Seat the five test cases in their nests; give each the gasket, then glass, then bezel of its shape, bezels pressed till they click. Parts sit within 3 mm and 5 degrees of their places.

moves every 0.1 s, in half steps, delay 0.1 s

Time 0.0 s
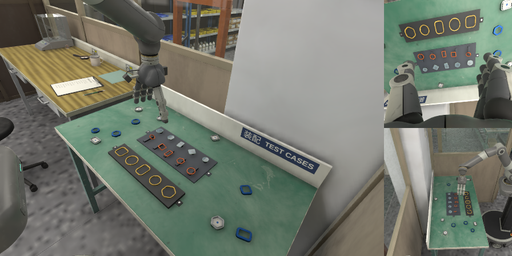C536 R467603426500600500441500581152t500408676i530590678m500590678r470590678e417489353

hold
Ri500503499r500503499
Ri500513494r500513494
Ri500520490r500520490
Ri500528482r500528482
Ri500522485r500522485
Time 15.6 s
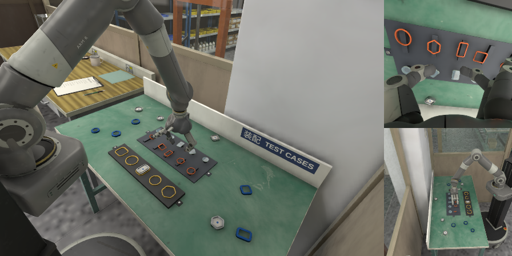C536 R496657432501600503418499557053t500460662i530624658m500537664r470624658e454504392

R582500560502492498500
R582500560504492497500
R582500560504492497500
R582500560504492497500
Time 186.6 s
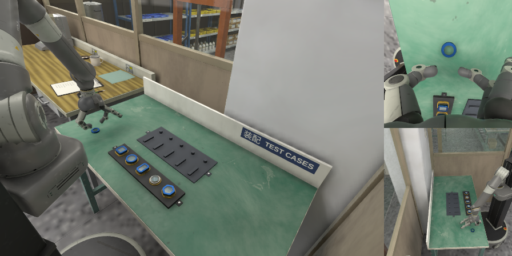C536 R384659468500600500563500577044t500465658i530625657m500532660r470625657e370508414

R479532518
R491520508
hold
hold
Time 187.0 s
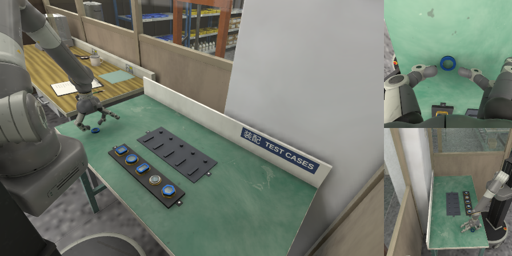C536 R379665472500600499563500578044t500465658i530625657m500532660r470625657e366514418

hold
hold
R500506500
R500514500
R502520500
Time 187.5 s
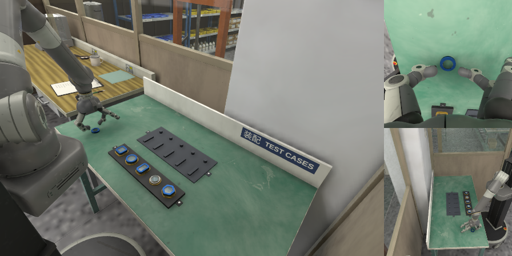C536 R379665472500600500563500578044t500465658i530625657m500532660r470625657e367515418

R502522500
R500518500
R500514500t500506500m500496500
R500508500m500495500
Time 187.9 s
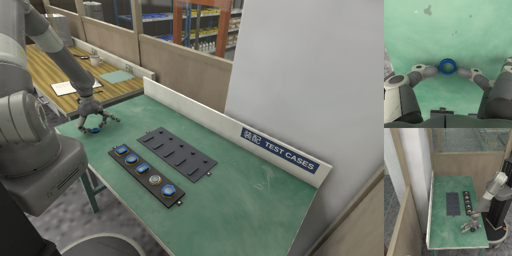C536 R379670472500600500563500578044t500465658i530625657m500532660r470625657e367518421

Rt500506500m500495500
R500500498t500504500m500495500
Rt500498500m500499500
Rt500500499i500498501m500497498r500497503
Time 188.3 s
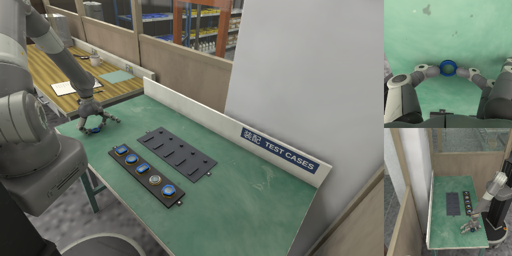C536 R380671472500600500563500578034t500470658i530625657m500528661r470625657e367518421

Ri500496504m500497498r500494505
Rt500502499i500494505m500496498r500493506
Ri500492506m500497499r500492506
Rr500492506
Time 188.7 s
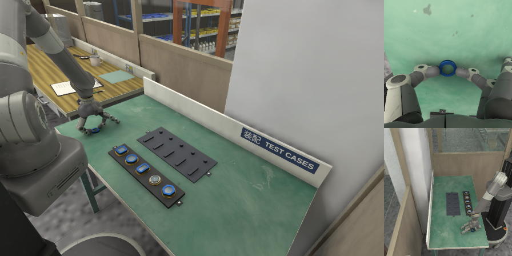C536 R379671472500600500563500578034t500469658i530620661m500527660r470619662e367518421

Ri500494504r500493505
R500498500i500495503
R500488500
R502476498
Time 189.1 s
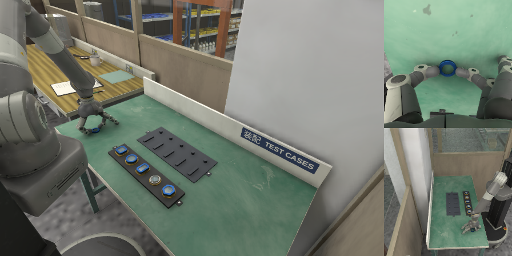C536 R380670472500600500563500578034t500469658i530613666m500527660r470613666e367517420

R512456490
R525444479e508454468
R542448462e519450468
R555462447
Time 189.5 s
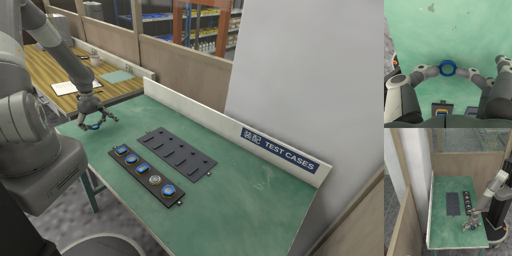C536 R382662470500600500563500578034t500469658i530611667m500527660r470611667e368511416

R568480441
R574494436
R571500434
R571500434
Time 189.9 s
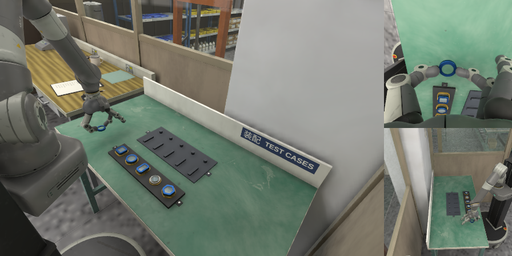C536 R399657455500600500563500578034t500469658i530611667m500527660r470611667e382500411

R573500434
R573500432
R573500434
R573500434
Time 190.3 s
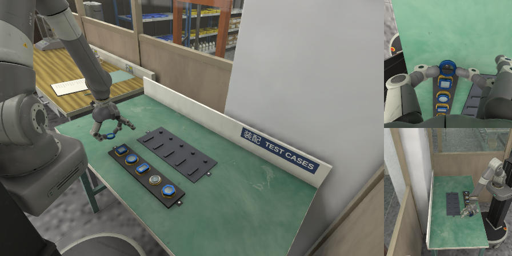C536 R413657442500600500563500578034t500469658i530611667m500527660r470611667e393496409

R573500432
R573500434
R573500434
R571500434
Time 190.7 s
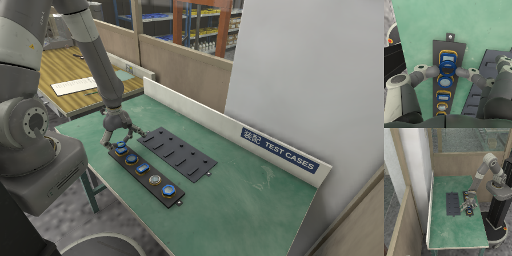C536 R431657425500600500562500578034t500469658i530611667m500527660r470611667e414493403

R571500434
R573500434
R573500432
R573500434
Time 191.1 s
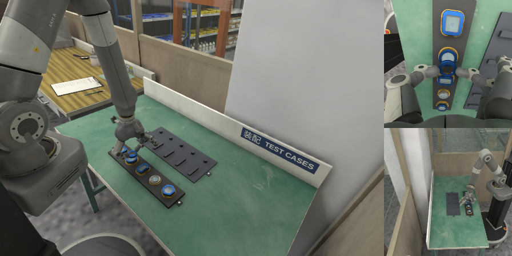C536 R446657412500600500562500578034t500469658i530611667m500527660r470611667e427492397

R571502434
R571504434
R566508441
R556514449
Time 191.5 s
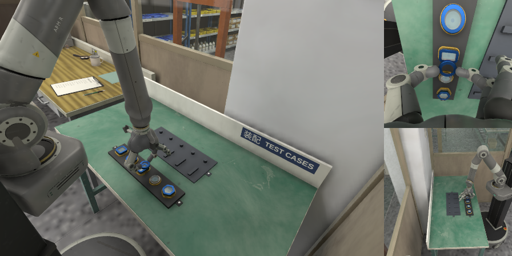C536 R462657398500600500562500578034t500469658i530611667m500527660r470611667e441492387

R536520465
R523520480
R510510490
R502502498
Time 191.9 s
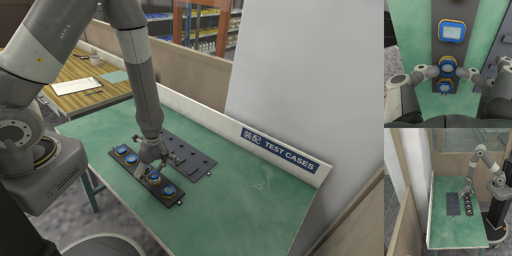C536 R471661389500600500563500578034t500469658i530611667m500527660r470611667e451495382

hold
hold
R500506500t500503499m500496499
R500512500t500505498i500497502m500493498r500497502
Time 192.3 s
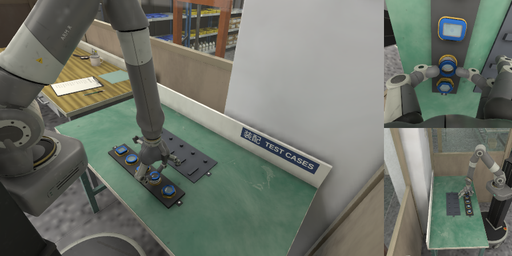C536 R471661389500600500563500578034t500469658i530611667m500527660r470611667e452496382

R500516502t500506498i500495503m500490497r500493505
R500516500i500494504r500492505
R500512500t500507497i500493504r500492505
R500508500i500493504m500490496
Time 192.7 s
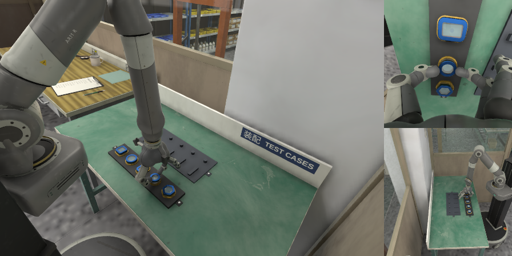C536 R472665389500600500563500578034t500470658i530606670m500526660r470605672e455499383

R500510500i500493504r500495503
R500516500i500494503
R500518500i500494503
R500522500
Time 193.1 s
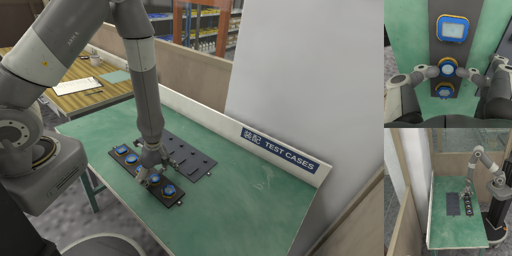C536 R472666389500600500563500578034t500470657i530599674m500527659r470600675e456499383

R500524500
R500524500
R500524500
R500520500
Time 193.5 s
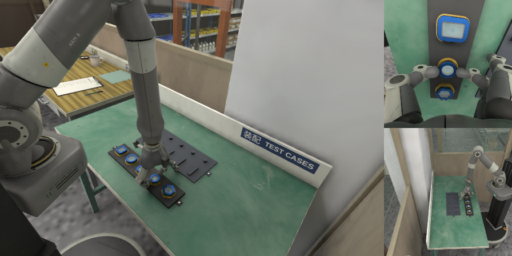C536 R472667389500600500563500578035t500469655i530595676m500528657r470599675e457500383

R500512500
R500502500t500506500m500491500
R500496500t500502500m500497500
R500494500t500499499m500501499
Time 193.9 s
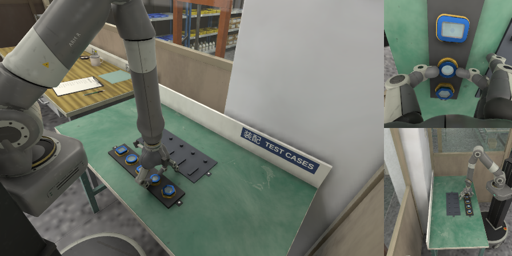C536 R472666389500600500563500578035t500469657i530595676m500527658r470599675e457500383

hold
R500496500
R500498500i500504498m500501500r500503498
Rt500499501i500515492m500502502r500514491
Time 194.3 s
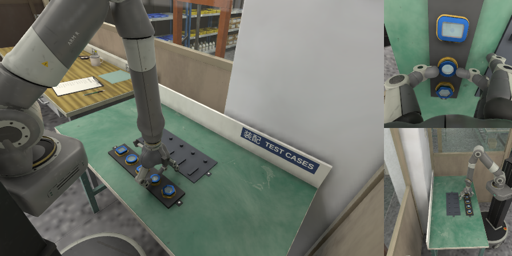C536 R472666389500600500563500578036t500468656i530595676m500528657r470599675e456499383

Rt500498501i500520488m500503502r500516490
Rt500498502i500519488m500503502r500516489
R500498500i500516489r500514490
R500492502i500509493r500510492
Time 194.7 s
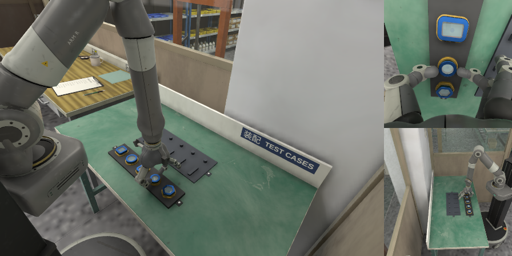C536 R472665389500600500563500578040t500467657i530613666m500530659r470614666e456499383

R502482502t500497501i500506495m500504501
R507460503t500494507m500512513r500503497e457472500
R509440504t500488516i500503498m500511516e435458500
R512420508t500488515m500507512
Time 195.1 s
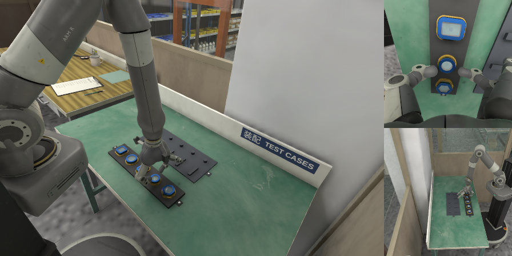C536 R473659390500600500563500578052t500463661i530623658m500538667r470623658e447493382

R514410510m500505506r500501499
R514420508t500495505
R511438504t500496503
R507466503t500500499
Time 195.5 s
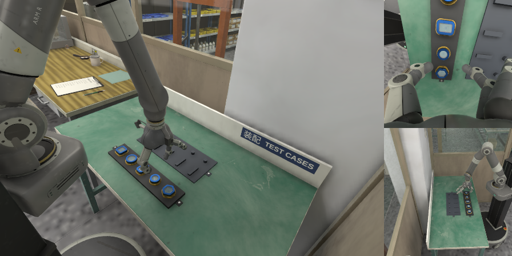C536 R475641391500600501563499578072t500450676i530625657m500545676r470624657e431483377

R502490502t500503498
hold
hold
hold
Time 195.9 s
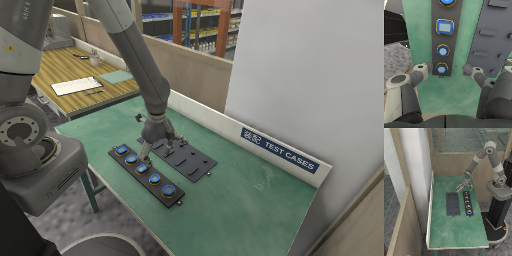C536 R476638392500600500563500578071t500452675i530625657m500546676r470624657e430483377

hold
hold
hold
hold
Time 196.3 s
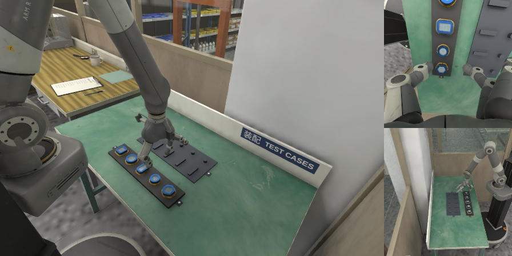C536 R476638392500600500563500578070t500452675i530625657m500546676r470624657e430483377

hold
hold
hold
hold
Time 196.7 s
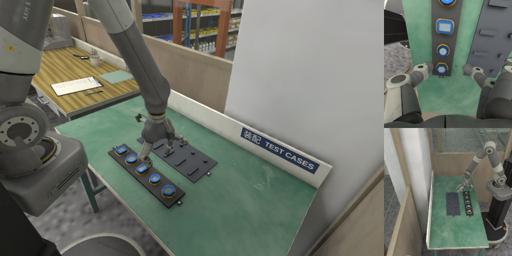C536 R476638392500600500563500578070t500452675i530625657m500546676r470624657e430483377

done
